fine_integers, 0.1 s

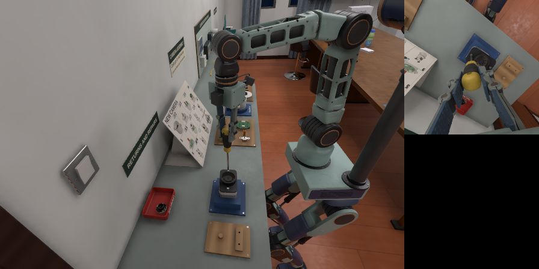R 400 103 304, -1 1 -100, -69 73 1, 31. Base. Camera 438 657 731, 7 -79 -61, -100 -3 -7
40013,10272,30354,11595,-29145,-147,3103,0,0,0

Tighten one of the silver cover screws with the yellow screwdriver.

39808,10361,30354,18510,-25296,-123,0,3,-16,0
